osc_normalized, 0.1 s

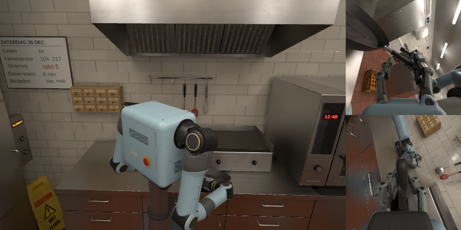R 287 0 177, 4 98 -19, 52 15 84, 18. L 331 101 173, 32 -95 4, -43 -10 90, 49. Camera -564 -697 963, 65 69 -33, 73 -69 1

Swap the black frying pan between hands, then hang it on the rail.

[0.061, -0.006, 0.107, -0.020, 0.077, 0.000, 1.00, 0.045, -0.005, 0.064, 0.015, -0.104, -0.025, 0.05]
